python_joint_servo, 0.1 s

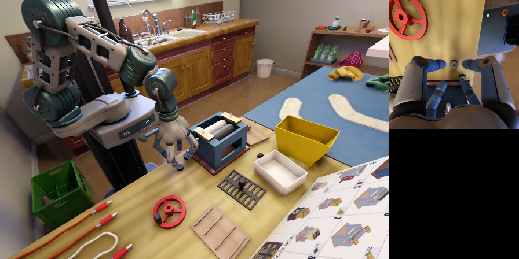R joints 81 -111 29 103 0 48 -96, 428 35 78, 0 0 -100, -59 81 0, 57, tips 0 -38 157, 38 0 157, 0 38 157, -38 0 157. Torso joints 581. Base. Camera 816 -230 524, -59 55 -60, 73 68 -10
arm.servo_j([1.417, -1.943, 0.509, 1.795, 0.000, 0.836, -1.678])
arm.gripper.move(0.057)
arm.move_thumb(0.000, -0.038, 0.157)
arm.move_index(0.038, 0.000, 0.157)
arm.move_middle(0.000, 0.038, 0.157)
arm.move_ring(-0.038, 0.000, 0.157)
torso.move(0.581)
base.move(0.000, 0.000, 0.000)

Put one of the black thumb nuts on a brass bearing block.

arm.servo_j([1.413, -1.940, 0.539, 1.805, 0.001, 0.797, -1.678])
arm.gripper.move(0.043)
arm.move_thumb(0.000, -0.034, 0.156)
arm.move_index(0.032, 0.000, 0.155)
arm.move_middle(0.000, 0.032, 0.155)
arm.move_ring(-0.032, 0.000, 0.155)
